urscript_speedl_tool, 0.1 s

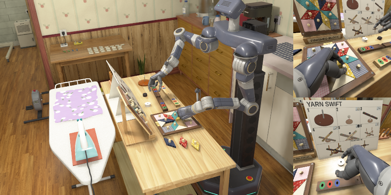R -5 888 1793, -13 82 -56, -97 0 22, 31, tips 15 15 124, 15 78 125, 6 43 74, -10 40 66, -22 39 59. L 158 973 1576, -12 75 65, 99 1 17, 2, tips 15 -33 124, 16 -56 125, 6 -45 62, -10 -43 56, -22 -42 51. Base. Camera 1010, -3 47 88, 100 7 0

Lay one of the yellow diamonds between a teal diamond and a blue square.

speedl(in_tool([0.000, 0.000, 0.000, 0.00, 0.00, 0.00]), a=5) # right
rq_move(173) # right
set_thumb([0.000, 0.000, 0.000]) # right
set_index([0.000, 0.000, 0.000]) # right
set_middle([0.000, 0.000, 0.000]) # right
set_ring([0.000, 0.000, 0.000]) # right
set_little([0.000, 0.000, 0.000]) # right
speedl(in_tool([0.000, 0.000, 0.000, 0.00, 0.00, 0.00]), a=5) # left
rq_move(254) # left
set_thumb([0.000, 0.000, 0.000]) # left
set_index([0.000, 0.000, 0.000]) # left
set_middle([0.000, 0.000, 0.000]) # left
set_ring([0.000, 0.000, 0.000]) # left
set_little([0.000, 0.000, 0.000]) # left
set_base([0.000, 0.000, 0.00])
